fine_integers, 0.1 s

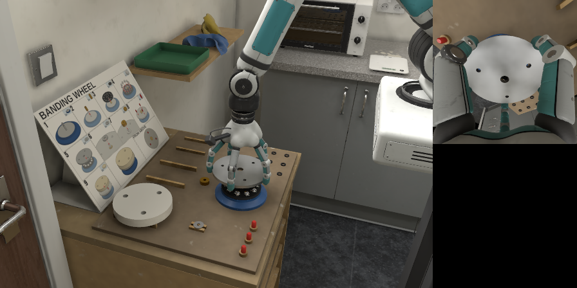R 474 97 943, 0 0 -100, 0 -100 0, 143, tips 0 -80 147, 75 -24 147, 46 64 147, -47 64 147, -76 -24 147. Base. Camera 231 990 1562, 28 -81 -51, -94 -34 2
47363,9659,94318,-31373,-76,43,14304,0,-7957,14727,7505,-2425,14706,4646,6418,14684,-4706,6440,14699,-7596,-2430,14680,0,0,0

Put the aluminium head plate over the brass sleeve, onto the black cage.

46760,10005,93994,-31388,-37,50,12806,0,-5015,14821,3271,-1085,14591,1879,2803,14581,-2024,2750,14599,-3203,-1118,14577,1,14,0
